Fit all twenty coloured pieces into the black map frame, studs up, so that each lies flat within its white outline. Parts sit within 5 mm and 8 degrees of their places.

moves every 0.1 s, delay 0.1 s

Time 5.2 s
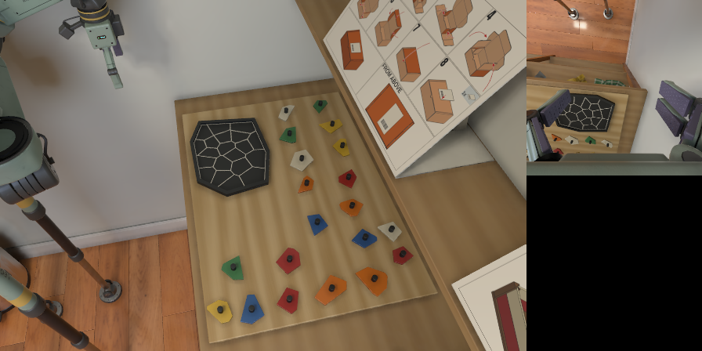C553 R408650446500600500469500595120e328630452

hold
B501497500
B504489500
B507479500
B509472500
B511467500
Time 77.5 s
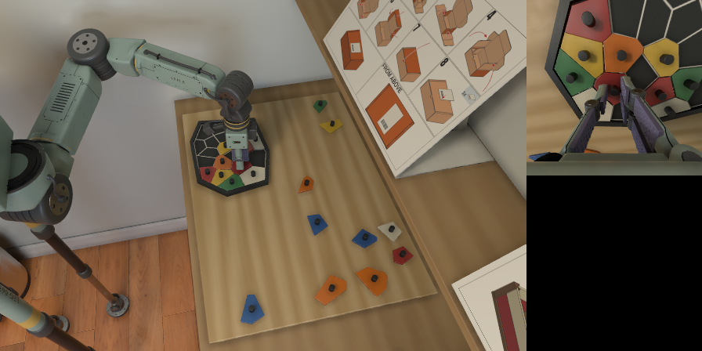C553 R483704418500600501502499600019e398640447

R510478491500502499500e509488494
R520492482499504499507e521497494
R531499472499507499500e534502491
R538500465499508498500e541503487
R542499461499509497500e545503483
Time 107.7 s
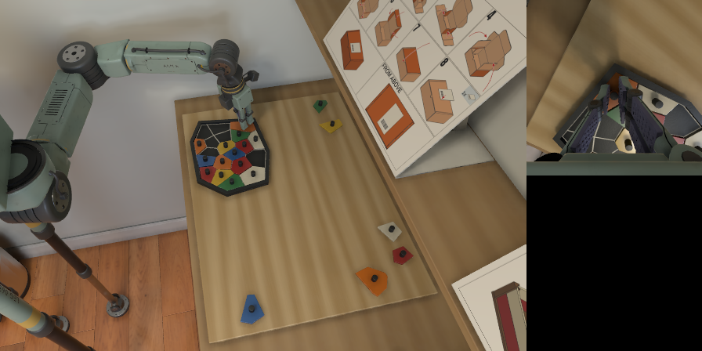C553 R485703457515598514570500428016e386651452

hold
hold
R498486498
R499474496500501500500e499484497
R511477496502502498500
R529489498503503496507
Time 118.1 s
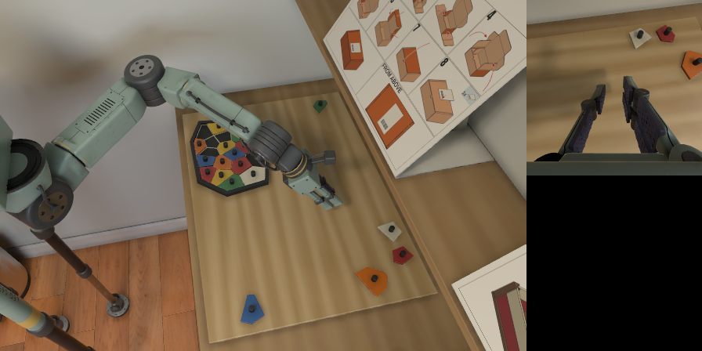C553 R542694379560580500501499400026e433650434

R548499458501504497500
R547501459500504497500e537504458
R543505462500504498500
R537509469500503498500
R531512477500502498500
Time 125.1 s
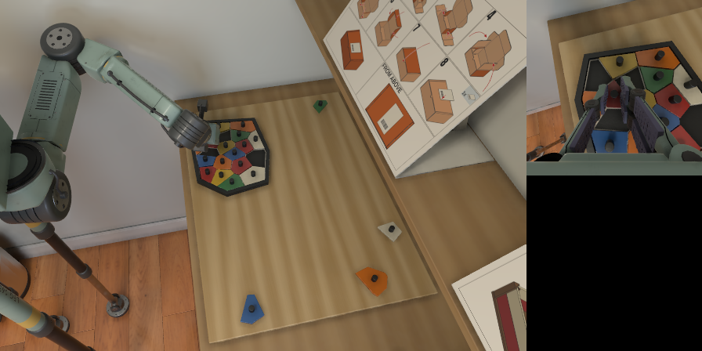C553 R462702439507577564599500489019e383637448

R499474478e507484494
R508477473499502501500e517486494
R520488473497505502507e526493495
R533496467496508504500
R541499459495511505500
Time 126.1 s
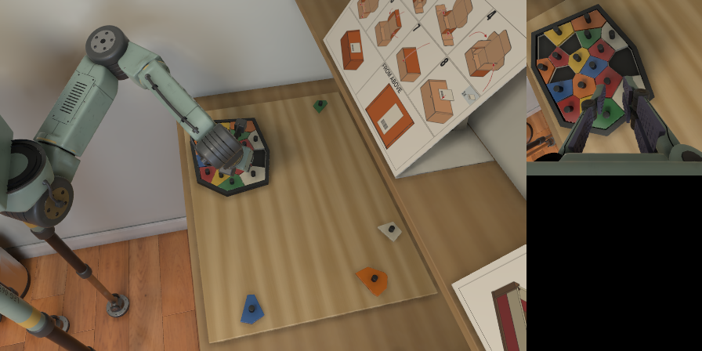C553 R487694406513584552593507465026e416633439

R545501455495513502500e542508476
R544501455495513502500e539508474
R544501455495514502500e537508472
R545500455496514501500e535508470
R545500455496514500500e533507468
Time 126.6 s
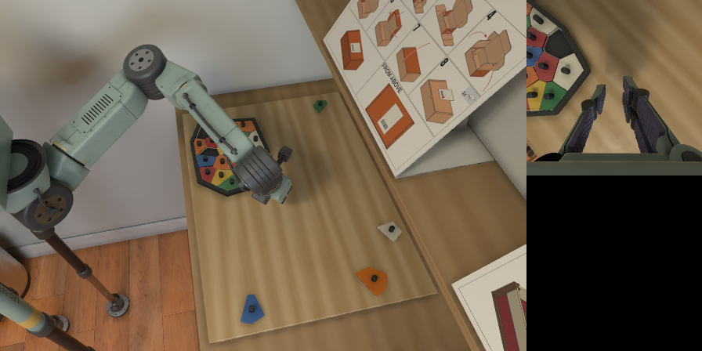C553 R510694383519589541582508444026e438637425

R545501456496514500500
R545501456496514500500
R545500456497514499500
R545500455497514499500e525508460
R546500455497514499500e523506456
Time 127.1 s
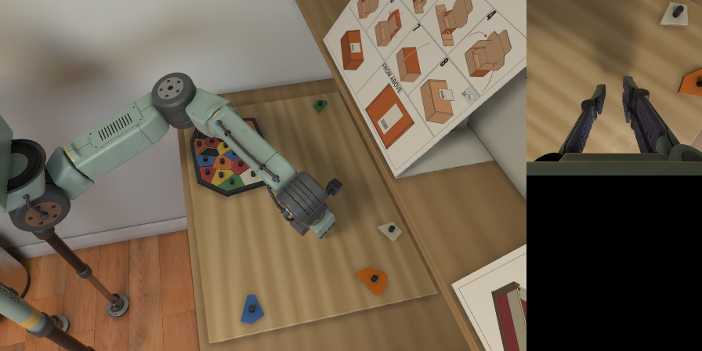C553 R533694359526592529566506425026e455642406

R544501457497514498500
R541504460497513498500
R535508467498511498500
R528511477498508498500
R521512486499506498500
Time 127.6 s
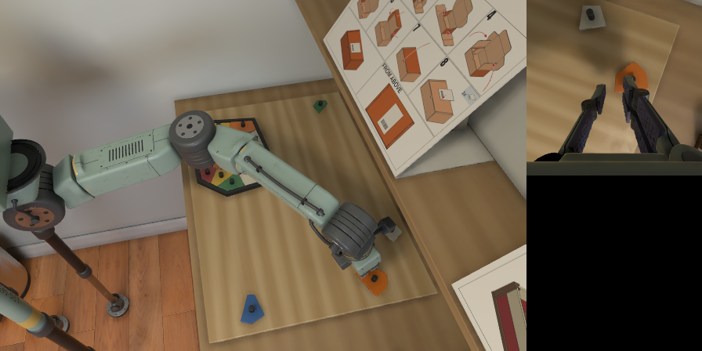C553 R554696337531593518547501412026e466648383

R512508495
hold
hold
hold
hold
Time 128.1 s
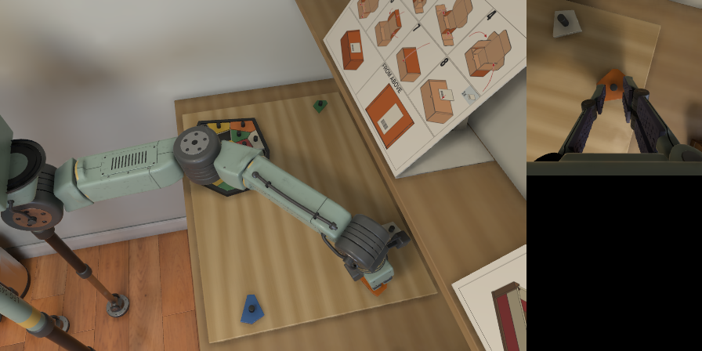C553 R560699333533593516543500410026e467651377

hold
R503505502
R505511503
R505513503
R504509501500500500482
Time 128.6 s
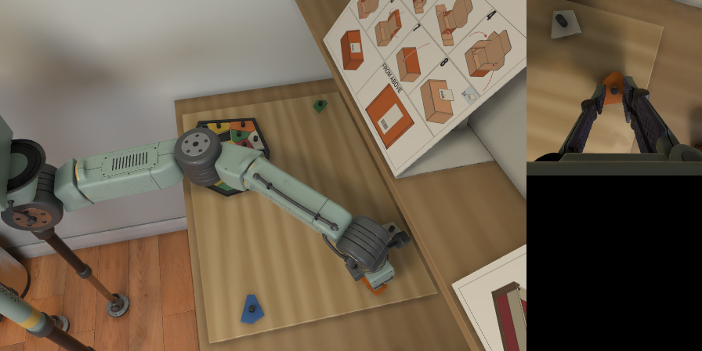C553 R561702334534593516543500410026e468652377

R502505501
hold
R500501501
hold
hold
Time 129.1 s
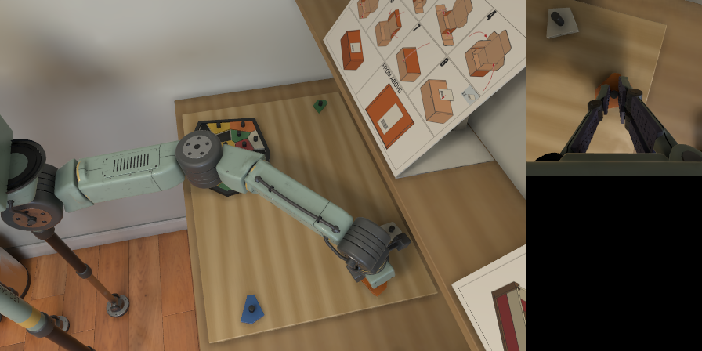C553 R562704334534593516543500410012e468653377

hold
hold
R495487497e498488501
R489474497499499500500
R479469506497492501500
R471477520493483503500
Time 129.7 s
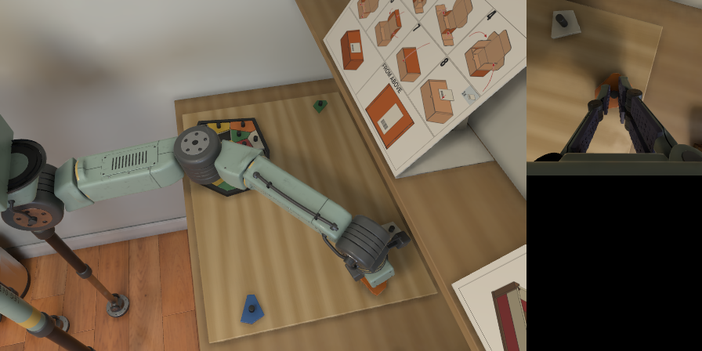C553 R560699334534593516543500410012e467649378

R465486536491472504500
R462492546489465506500e484494545
R461496550490461506500e481496545
R460497552491459507500e479498544
R461498551492459507500e479499540
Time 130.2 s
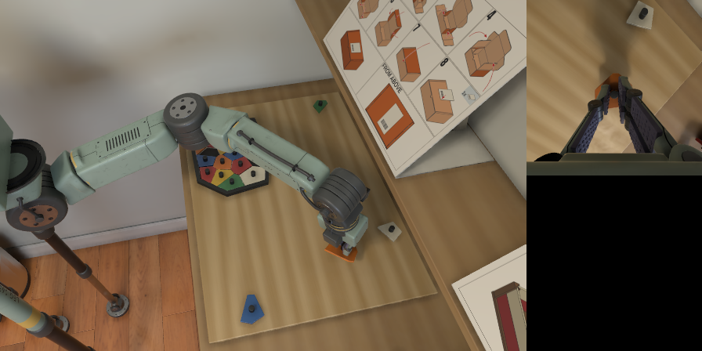C553 R542692352521597514581491442012e460645399

R462498552494459507500e477499538
R463499551496459507500e476498534
R464499551497459508500e476499531
R465500551499460508500e474490527
R465500552501459508500e473485524
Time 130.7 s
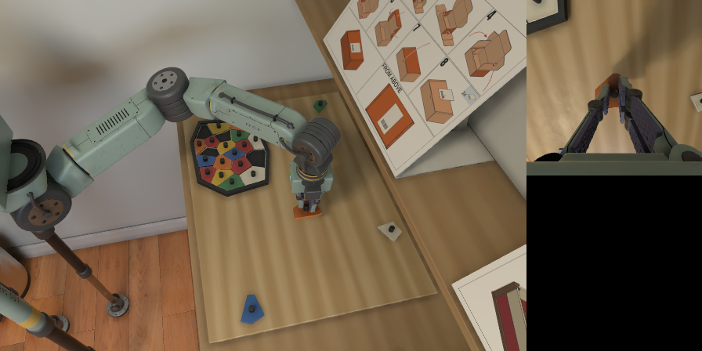C553 R523691378500599512599499512012e447645418

R466501552503459508500e474488521
R467502553504459508500e476494520
R469503553506460508500e479496517
R470502552508460508500e481496514
R473503548508464508500e484497511
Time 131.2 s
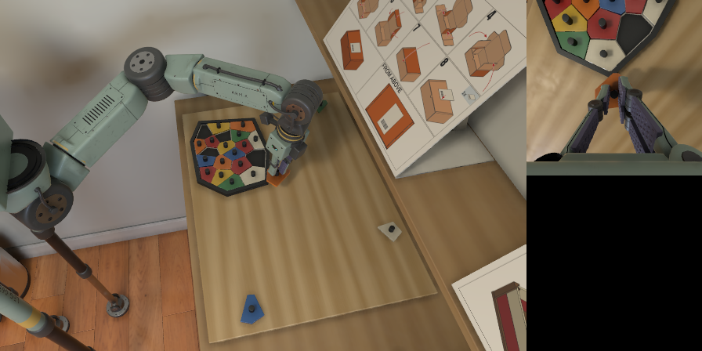C553 R506692405479597509566507575012e434640430

R478504541508470507500e488498508
R484506530507478506500e493500505
R489508521505485504500
R494515511503492502500
R497519505
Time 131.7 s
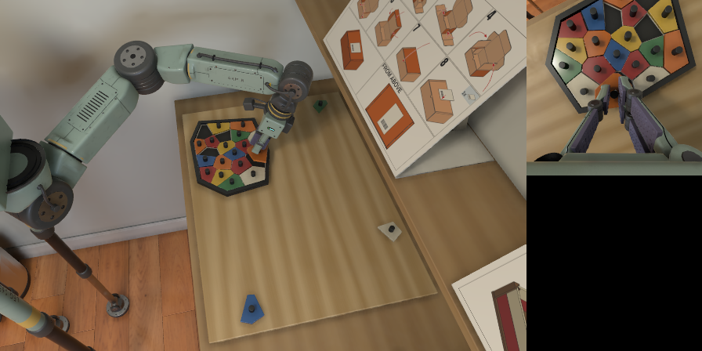C553 R495695424464593507522501598012e428639434

R499514500
hold
hold
hold
R501500500
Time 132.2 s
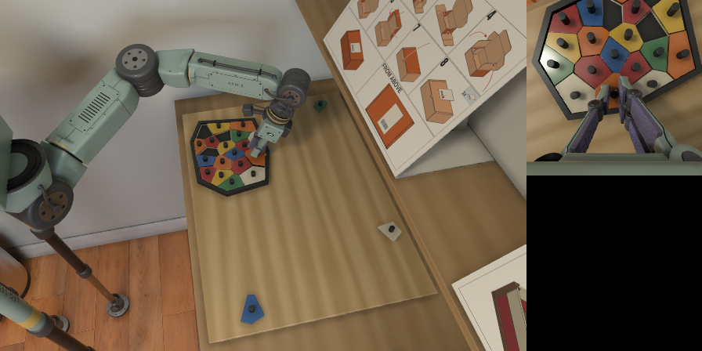C553 R495700425464593507519500598012e428642435

R501502500
R500503500
R500504500
R500504500
R500503500
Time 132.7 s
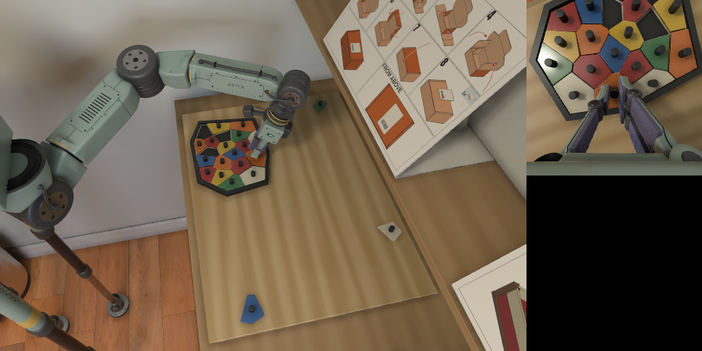C553 R495702425464593507520500598012e428643436

R500502500500499500510
R500501500500499500507
R500500500500500500500
hold
hold
hold
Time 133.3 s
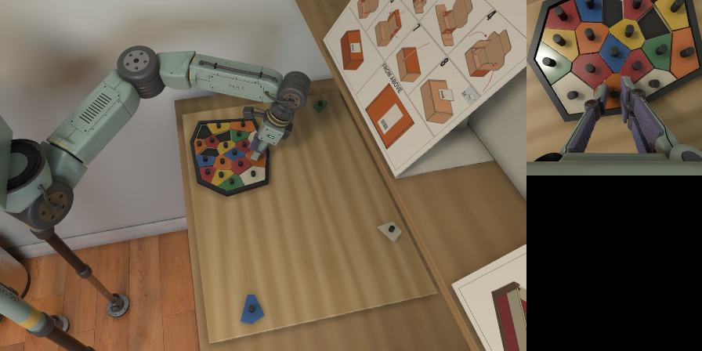C553 R495702425463593507519500598019e428644436

R506487499e504492494
R511475497500500499500e508487490
R513477488502498496500e506487491
R514490480504495491507e501491496
R526499470505493486500e505493494
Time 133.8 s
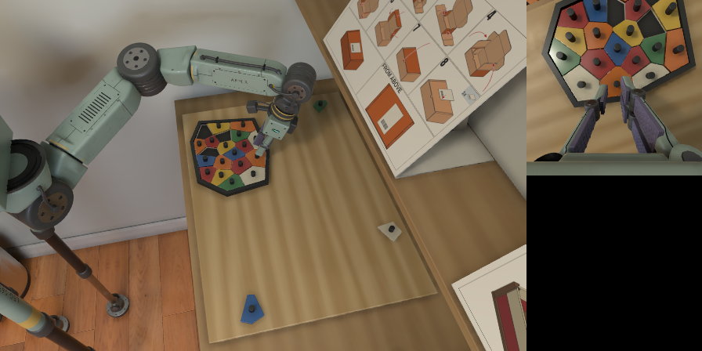C553 R499695422467594508517497599019e430640433

R538501465506492483500e512495489
R544502462506491481500e516496486
R547502461506490480500e517497484
R548500462505490480500e518498482
R549499461504490479500e520498480
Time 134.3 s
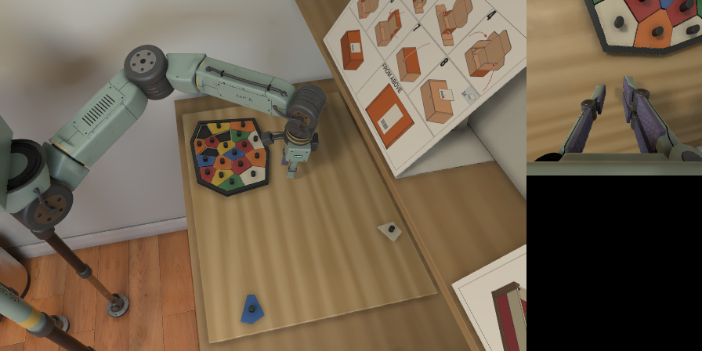C553 R520695403496599516498484599026e436637427

R549499462503490479500e519499480
R550498462502490478500e520500478
R551498463502490478500e521501475
R552498463501491478500e522504473
R552498462500491478500e522505471
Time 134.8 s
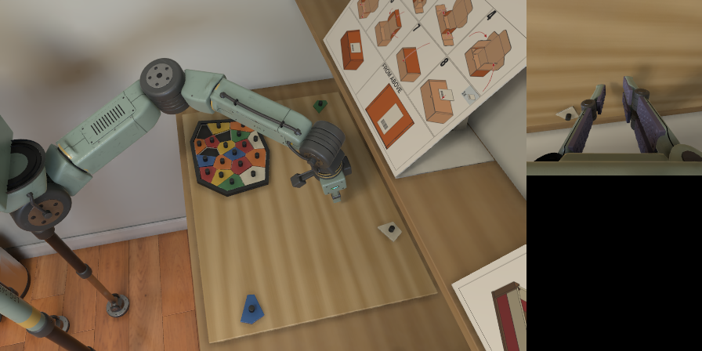C553 R545694383528593523474485595026e448637414

R550499462500491478500
R544503466500492480500
R538508471500494482500
R531512481499496487500
R524512490499498491500e509510486
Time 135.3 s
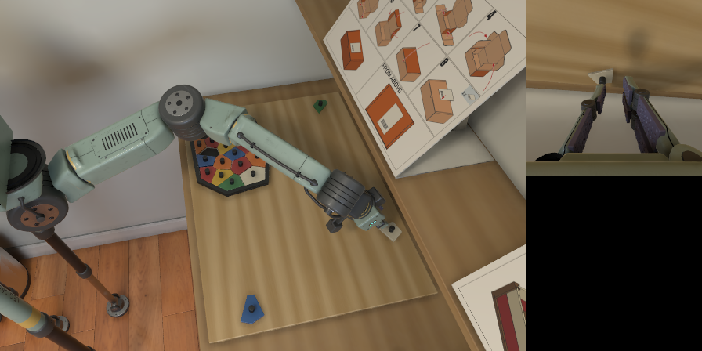C553 R568696366554580528458497591026e459642399

R514508497500499495500
R505503500
hold
hold
hold
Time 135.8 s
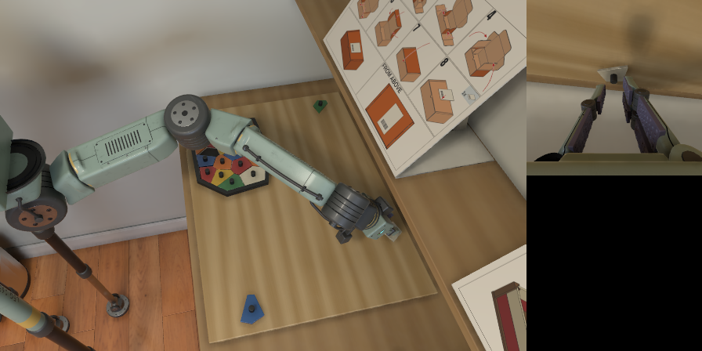C553 R573699364558576528457500590026e461645395

hold
R505506502
R510511504500499500500
R510513504
R507509503500500500482
R504504502
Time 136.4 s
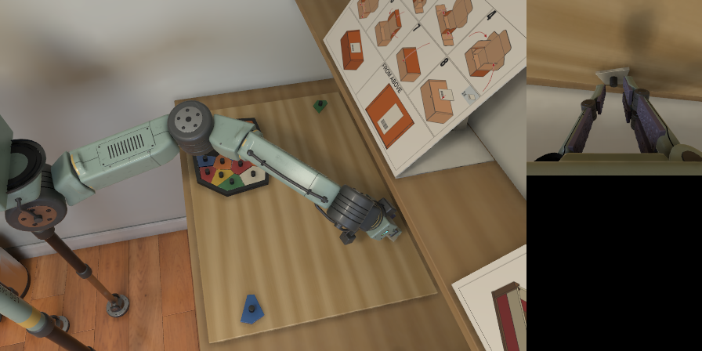C553 R576703365558577528456500590026e463648393

R502502501
hold
hold
R490488496
R480476493500500500496
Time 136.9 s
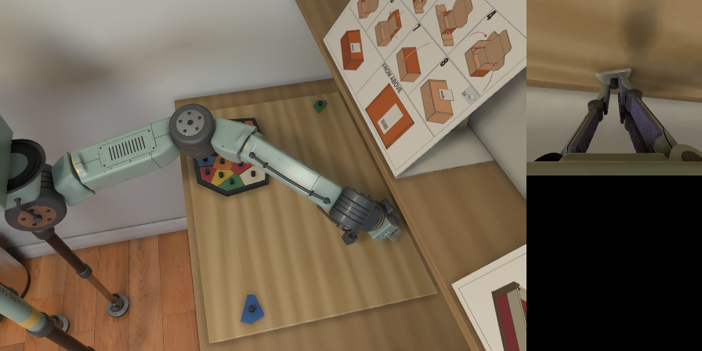C553 R577704366558577528457500590012e463649392

R474474498e486475518
R471483509
R463493519
R453498524e471490545
R449499526e468497547
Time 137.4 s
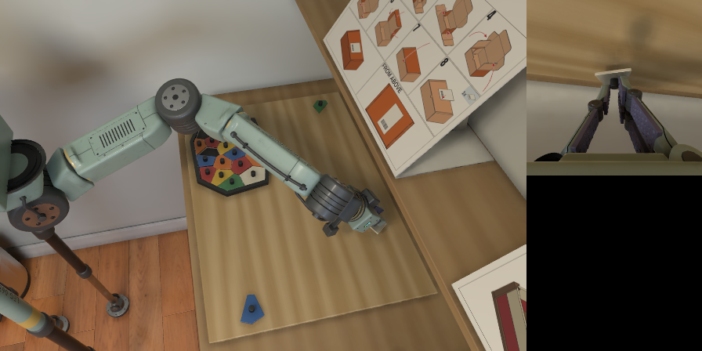C553 R563695368558576528457500590012e455639404

R449499526e466498544
R449500526e465506542
R450500526e463506539
R452500525e462502534
R457501522e465496526
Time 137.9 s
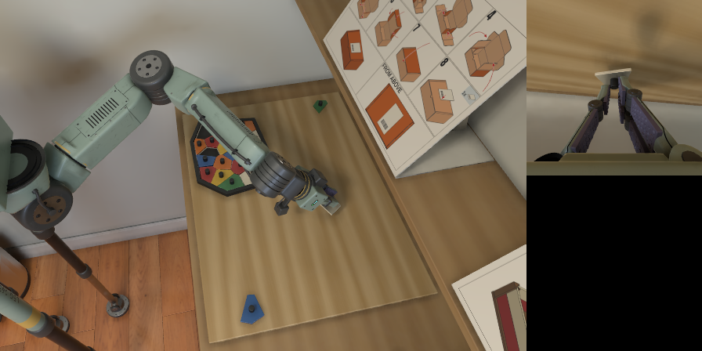C553 R537695381559576528457500590012e437639427

R466506516e472498519
R476513512e481502513
R486519507e491507508
R494521504e498508504
R498516501
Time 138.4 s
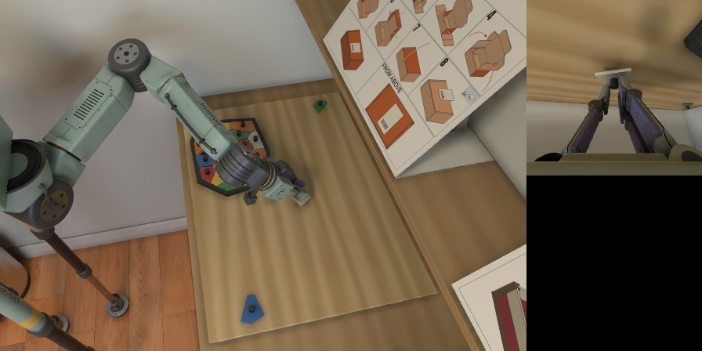C553 R521699389558576528457500590012e424640437

R499508500500500500514
R500502500
hold
hold
hold
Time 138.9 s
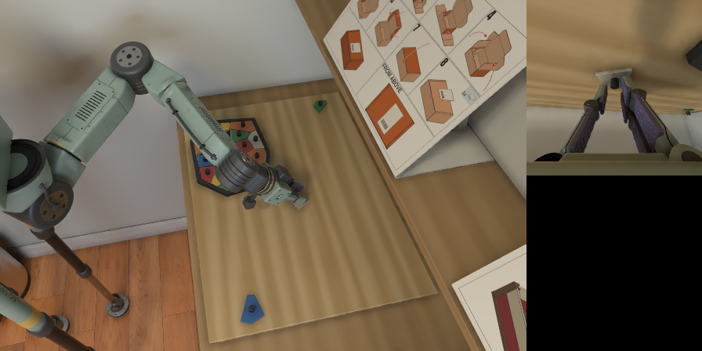C553 R521704389558576528457500590024e425642437

hold
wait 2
R500499500497500507500
R500498500493500514500
R502498501490500520500
R502500501488500524500
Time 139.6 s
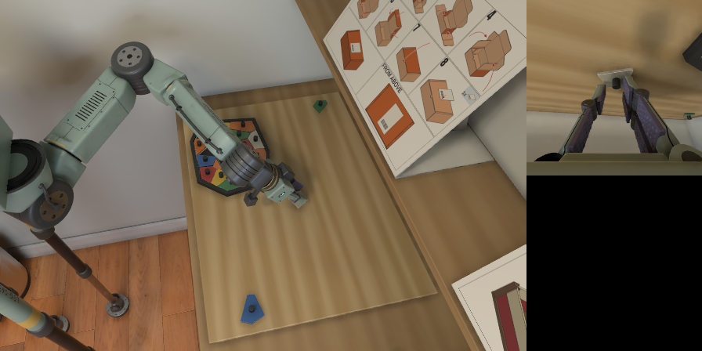C553 R521703389550583525457499590026e426642437

R502501500487500527500
R502502500487500526500e526508483
R501503500489500523500
R501502500492500518500
R500502500495500510500
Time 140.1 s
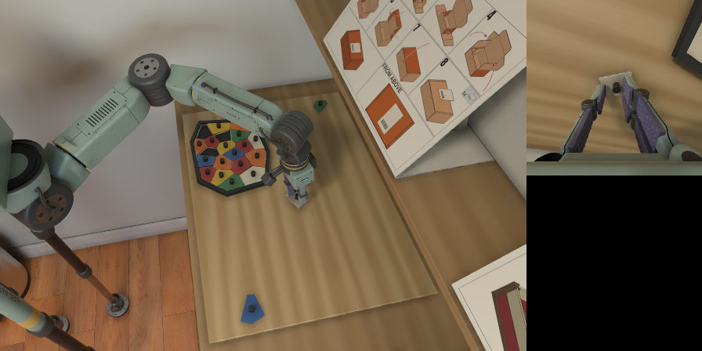C553 R522704390509599505457500590026e437646430

R500501500
hold
hold
R501501501
R500502503500500500482
